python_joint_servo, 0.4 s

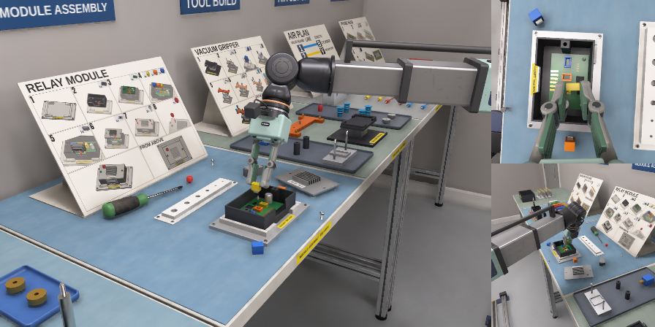R joints 64 93 116 116 28 -82 109, 460 -612 76, 50 5 -87, 9 -100 0, 17. Torso joints 611. Camera 1189 -180 446, -78 -50 -37, -53 85 -1
arm.servo_j([1.125, 1.617, 0.116, 0.116, 0.492, -1.440, 1.904])
arm.gripper.move(0.017)
torso.move(0.611)

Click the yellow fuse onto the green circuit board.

arm.servo_j([1.123, 1.595, 0.103, 0.103, 0.476, -1.374, 1.981])
arm.gripper.move(0.000)
